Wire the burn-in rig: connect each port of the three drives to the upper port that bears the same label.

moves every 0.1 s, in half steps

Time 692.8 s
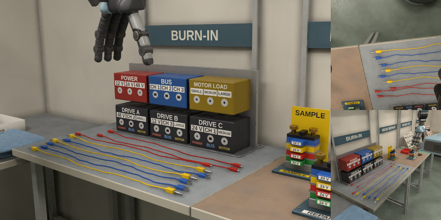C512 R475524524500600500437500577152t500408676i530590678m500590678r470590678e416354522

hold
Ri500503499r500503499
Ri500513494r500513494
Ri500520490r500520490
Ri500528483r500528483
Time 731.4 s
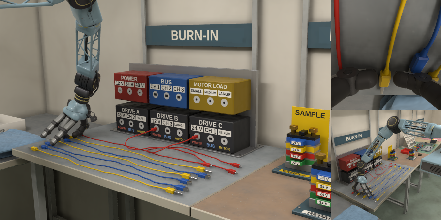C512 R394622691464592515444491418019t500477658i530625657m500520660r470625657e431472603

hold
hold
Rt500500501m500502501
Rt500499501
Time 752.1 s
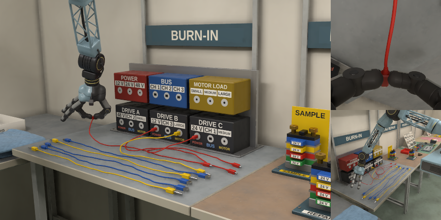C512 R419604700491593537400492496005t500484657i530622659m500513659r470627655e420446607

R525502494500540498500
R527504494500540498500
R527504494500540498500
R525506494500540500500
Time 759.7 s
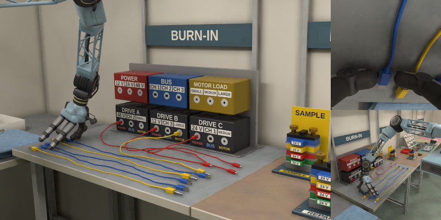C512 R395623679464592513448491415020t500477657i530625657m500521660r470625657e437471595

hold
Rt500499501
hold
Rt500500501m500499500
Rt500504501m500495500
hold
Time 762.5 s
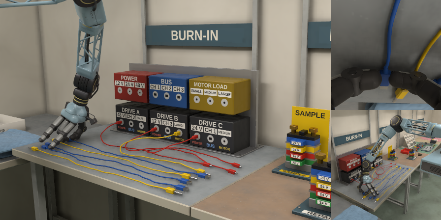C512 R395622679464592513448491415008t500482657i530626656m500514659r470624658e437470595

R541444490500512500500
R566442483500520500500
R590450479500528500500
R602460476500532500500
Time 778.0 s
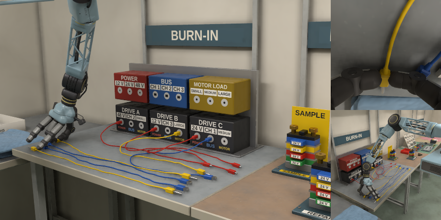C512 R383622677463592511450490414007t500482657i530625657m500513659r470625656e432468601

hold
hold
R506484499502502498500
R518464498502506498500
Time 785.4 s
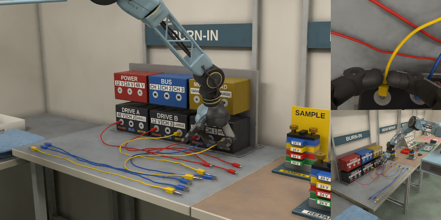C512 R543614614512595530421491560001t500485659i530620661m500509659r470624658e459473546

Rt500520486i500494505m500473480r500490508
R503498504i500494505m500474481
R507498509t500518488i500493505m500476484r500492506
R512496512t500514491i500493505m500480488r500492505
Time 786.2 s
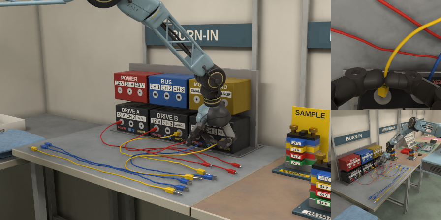C512 R544614616512595530421491560000t500487658i530607671m500508658r470606671e459476548

R521496521t500519487i500497502
R516496516i500497502r500495503
Ri500496502
Ri500499501
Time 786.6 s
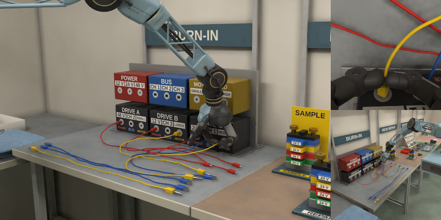C512 R545614617511595530421490560000t500487658i530603673m500508658r470606671e459478548

hold
R514496514t500518488i500499500r500497502
R507498507t500512491i500505497m500482488r500502499
R500498500t500500497i500514490m500498497r500509494
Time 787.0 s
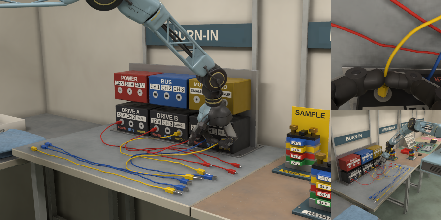C512 R545614617512595530421490560000t500487658i530607671m500508658r470607671e459477548

R500500498t500492500i500514490m500511502r500517487
R498496500t500490500m500513502r500516487
R490482499498498500500t500490501i500507495m500513503r500512490
R477464497500496500500t500495500m500506501
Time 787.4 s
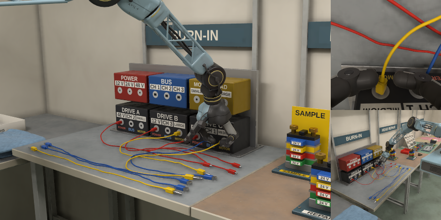C512 R544612617512595530420491560018t500478658i530614666m500520660r470623659e459474548

R451456499500490500500t500499500m500501500
R426460508500482500500i500507494
R404474523500476500500
R395486529500474500500i500505496
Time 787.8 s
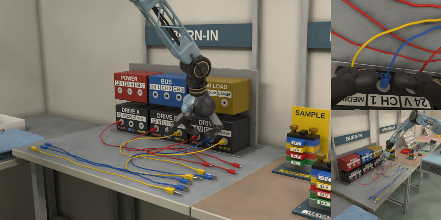C512 R531605619510594531414492551021t500477658i530623659m500521660r470625656e458459545

R391496531500472500500
R392500533502472502500
R390504536502470502500
R392502533500470502500i500502498
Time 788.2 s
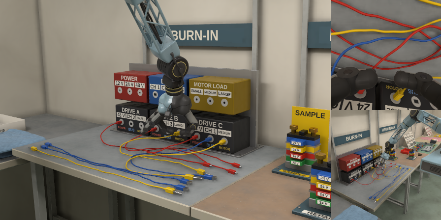C512 R505604626503594534405492530021t500477658i530623658m500521660r470625656e456451545

R390502534500472502500e490476518
R390502534502472502500e489476520
R390502534502472502500e491482519
R390504534500472502500
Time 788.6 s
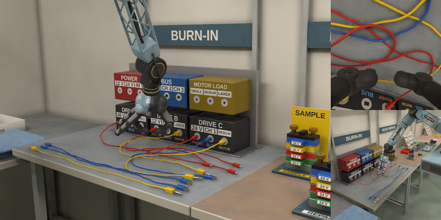C512 R482605633496594534401491510021t500477658i530623659m500521660r470625656e453446549

R392502535500472500500
R392502535502472500500
R390502536502472502500
R392502533500470502500
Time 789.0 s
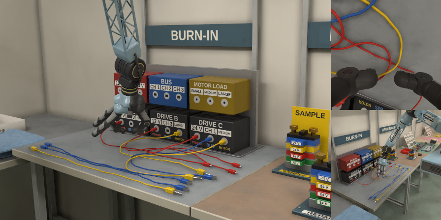C512 R459605640489594534401492490021t500477658i530623659m500521660r470625656e451443555

R392502535500470502500
R392502535500472502500
R390502534502472502500
R392502533502472502500
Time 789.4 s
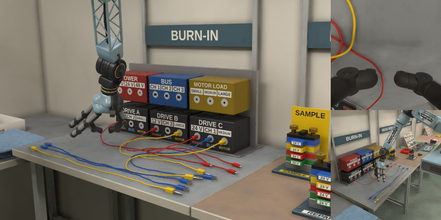C512 R437606647482593531405492470021t500477658i530623659m500521660r470625656e447442564

R392502535502472502500
R390502536500472502500
R390502536500472500500
R390502536500472500500e463498568
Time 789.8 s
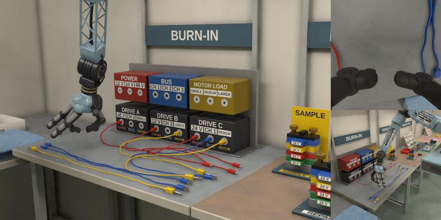C512 R417606653476593528412491454021t500477658i530623659m500521660r470625656e442441576

R390502536502472502500e464502564
R392502533500472502500e464506562
R397506532500474502500e466510559
R405510531500476502500
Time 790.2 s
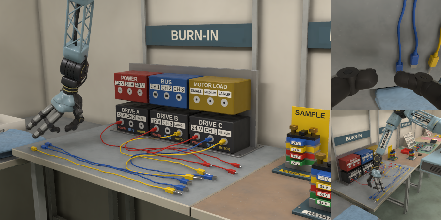C512 R392607661470593523424491436021t500477658i530623659m500521660r470625656e434442589

R419516525502478502500
R436520519502482500500
R457524512500490500500
R475526510500494500500
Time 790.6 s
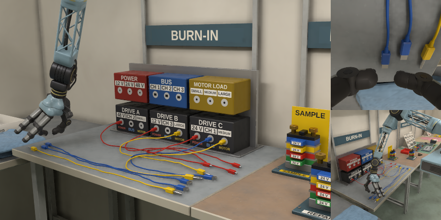C512 R380612665468593520431491428021t500477658i530623659m500521660r470625656e428446598

R490518503
hold
hold
hold
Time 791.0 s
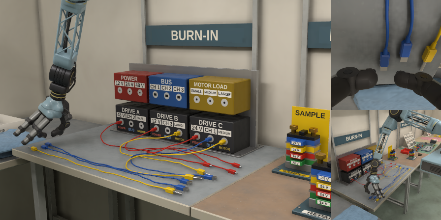C512 R379613665467592520432492427021t500477658i530623659m500521660r470625656e428448600

R500510498500504500500
R499522496500506502500
R499530496
R502530500500504500500
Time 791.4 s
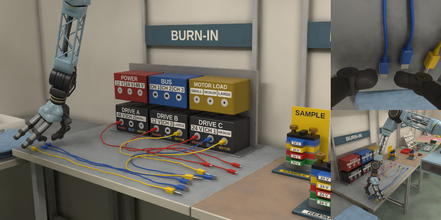C512 R379617664467592521430491429021t500477658i530623659m500521660r470625656e429451600

R500526498
R498518500
R505510503
R509506509
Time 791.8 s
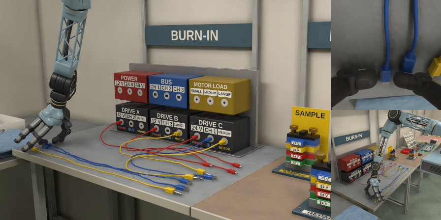C512 R380621665468592521429491430019t500477658i530623659m500520659r470625656e428454602

R512506511
R512504511m500501501
R514500510
R512500512m500500501
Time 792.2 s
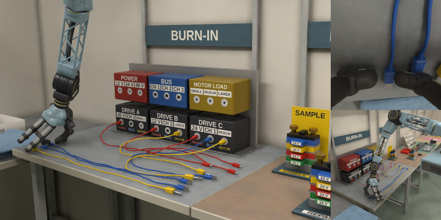C512 R382621667468592521429491430021t500477658i530623659m500521660r470625656e429456601

R507500509
hold
R495500495
R491500491m500499501
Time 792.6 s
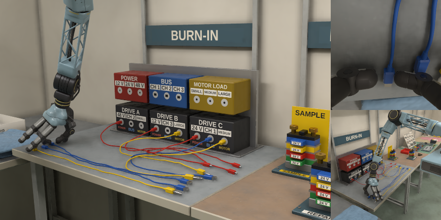C512 R382621667468592521429491430021t500477658i530623659m500521660r470625656e430456601

R493502493m500499500
R497504496
R500506498
R500506500
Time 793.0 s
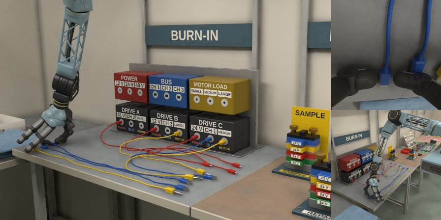C512 R381622666468592521429491430019t500477658i530623659m500520660r470625656e429456601

R500506500m500501500
hold
Rm500502501
Rm500502502
Rt500502500i500502498m500500502
Rt500505500m500497501
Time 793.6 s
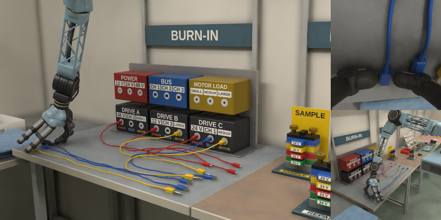C512 R381622667467592520429491430018t500478658i530622659m500519659r470625656e430457601

Rt500505500m500496501
Rt500505500m500496501
Rt500504500m500500501
Rt500505497i500501499m500491496r500497502
Rt500511492i500498502m500481488r500494505
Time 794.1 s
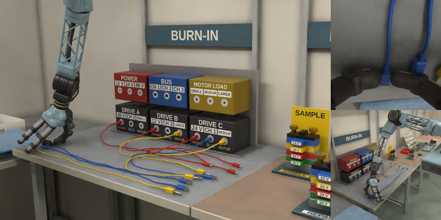C512 R381622667467592521429491430010t500482658i530622660m500516659r470624657e430457601

Rt500516488i500494505m500473481r500493506
Rt500516489i500492506m500474483r500492506
Rt500517489i500492506m500473483r500492506
Ri500492505r500492506
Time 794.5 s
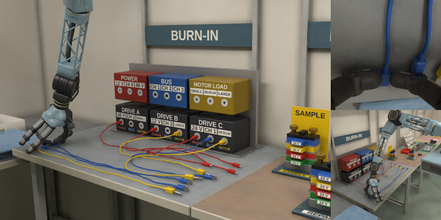C512 R381622666467592520429490430008t500483657i530615665m500514659r470614665e430457601

Ri500493505r500492505
Rr500492505
Ri500494504r500492505
Ri500505496r500509494
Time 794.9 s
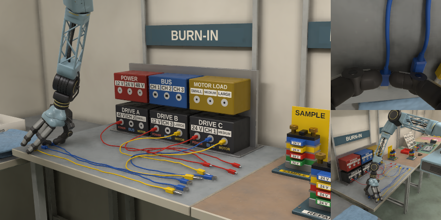C512 R381622666467592519430489430008t500483658i530613666m500514659r470605671e430457601

Ri500511491r500517488
hold
Ri500512489r500512490
Ri500504496
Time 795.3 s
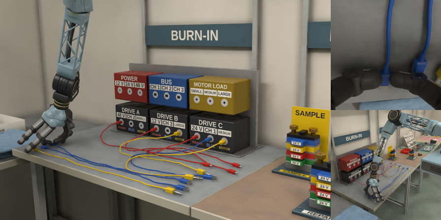C512 R381622666467592520429491430008t500483657i530624658m500514659r470624658e430457601

Ri500499501
Ri500498502
hold
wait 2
R502482502500502500500
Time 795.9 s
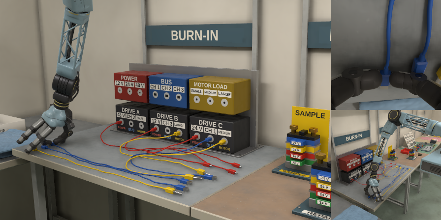C512 R381622666467592521429491430008t500483657i530621660m500514659r470626656e429457601

R508460503502506500500
R523440507502514500500
R535436507500524500500
R549444515500532500500
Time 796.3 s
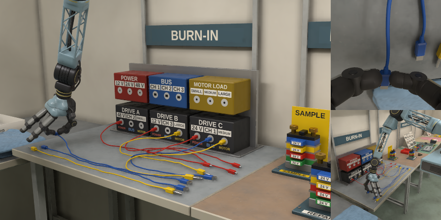C512 R386612668470592524423491437008t500483658i530621660m500514659r470626656e429447598

R555458517500538500500
R559472518500540500500
R559480518500540500500
R559488518500540500500
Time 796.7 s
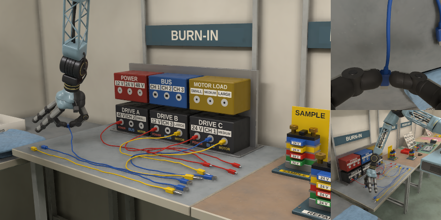C512 R399605672479592532407491464008t500483658i530621660m500514659r470626656e427439596

R557490518500540498500
R557494516500538498500
R557494518502538498500
R559498518502540498500
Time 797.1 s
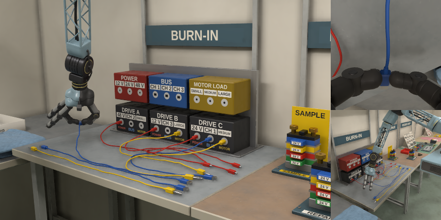C512 R411604676489592537401492492008t500483658i530621660m500514659r470626656e424436598

R559500518500540498500
R557502518500540500500
R557502520500540500500
R559504518500540498500
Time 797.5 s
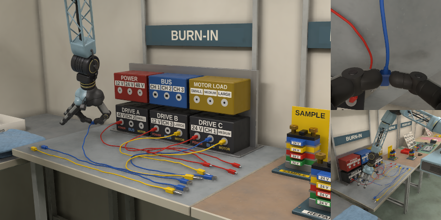C512 R424604680500592538403491520008t500483658i530621660m500514659r470626656e419435603

R557506520500540498500
R555510521500540498500
R559514518500538498500
R557518520500536498500
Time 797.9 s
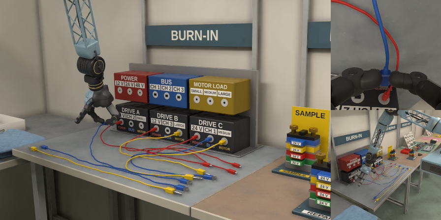C512 R434606683509593537410492544008t500483658i530621660m500514659r470626655e412437610

R556522523500534498500
R552522527500530498500
R549520532500522498500
R538516529500514498500
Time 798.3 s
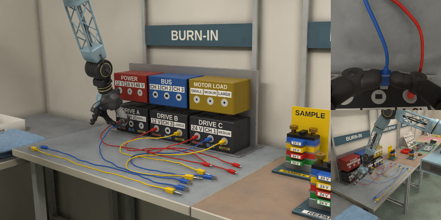C512 R447611690518593533422492563008t500483658i530621660m500514659r470626655e407444617

R528510524
R514506514
hold
hold
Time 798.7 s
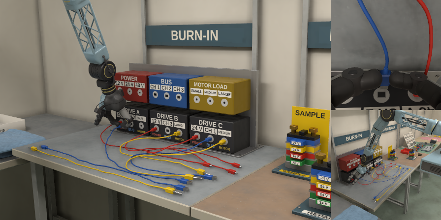C512 R450612693519592533423493564008t500483658i530621660m500514659r470626655e406448620

hold
R507498505
R516498510
R518498514
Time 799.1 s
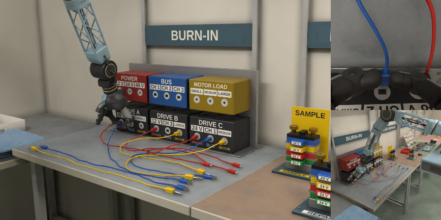C512 R451612694519592533423493564008t500483658i530621660m500514659r470626655e406448620

R516500514498500500500e493512509
R514500514e493512509
R514500516e495512507
R514498516
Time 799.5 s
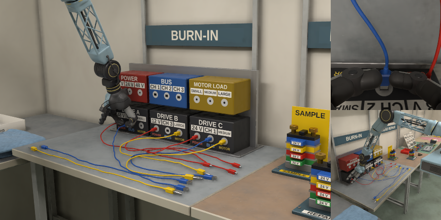C512 R455612697519593532423493564008t500483658i530621660m500514659r470626655e406451621

R514498516500498500500
R516498516
R517498518502498500500
R514500514
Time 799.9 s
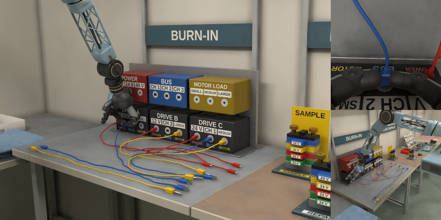C512 R456612699518593533422493563008t500483657i530621660m500515659r470626655e406453621

hold
hold
hold
R505500505t500509495m500485492
R500500502t500499500m500499500
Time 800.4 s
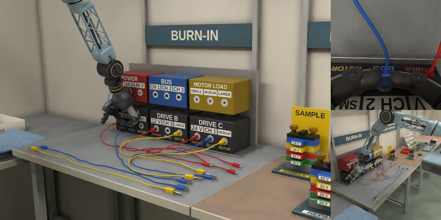C512 R456612699518593533422493563008t500483657i530621660m500514659r470626655e407453621

R500500500m500500501
R500496500t500499500m500501500
R495482495498498500500t500499500m500501500
R484466486500494500500
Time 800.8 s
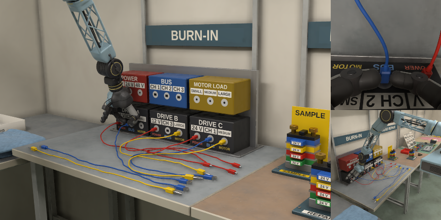C512 R456610698518593533422493562011t500481657i530621660m500516659r470626655e406451621

R464454475500486500500t500496500m500504500
R448458463500476500500i500502498r500499501
R438474458500466500500i500503497
R431492457500462502500m500502500
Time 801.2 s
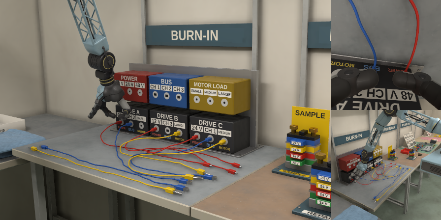C512 R446603692514592536413494549018t500478657i530621660m500519659r470626656e410440613

R430502459500460502500i500504496r500499501
R430504461500460502500m500501501
R430506461500460502500i500505496
R430506459498460502500
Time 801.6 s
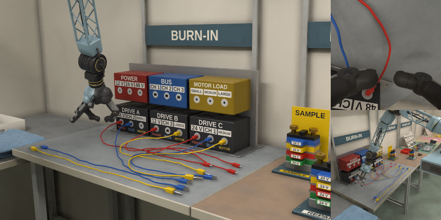C512 R430603683501592538402493520020t500478657i530623659m500521660r470625657e418436604

R430506459498460502500
R430506459500460502500i500501499
R432506461500460502500
R432506461500460502500
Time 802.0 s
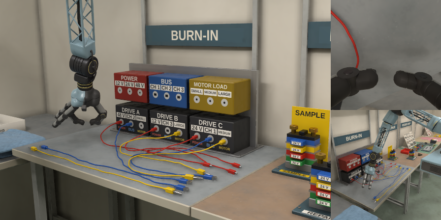C512 R415604675490592537401493491020t500478657i530625657m500521660r470625657e424436598

R430504461500460502500
R428506460498460502500
R432506461498460502500
R430506463498460502500
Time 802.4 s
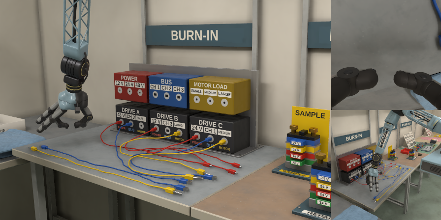C512 R400605667480593532407492463020t500478657i530625657m500521660r470625657e428437595

R430506461500460502500
R430504461500462502500e506506497
R434506463498464502500
R439508468498466502500
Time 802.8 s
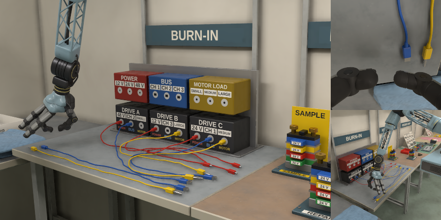C512 R388606660472592526419492442020t500477657i530625657m500521660r470625657e428438594

R447516471498470500500
R459522478500476500500
R470528484500484500500
R483530492500490502500
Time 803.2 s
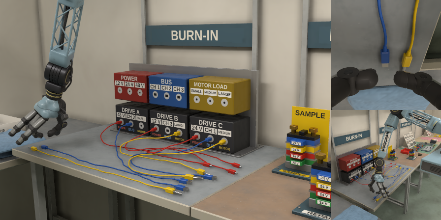C512 R378611654468592520431492428020t500478657i530625657m500521660r470625657e428442597

R494520497
hold
hold
hold
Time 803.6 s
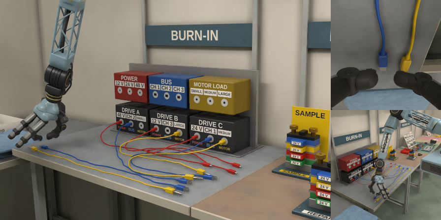C512 R377613654467592520432491427020t500477657i530625657m500521660r470625657e429445597

R502512502500498500500
R502526502500496500500
R502536500500496500500
R500538500500496500500
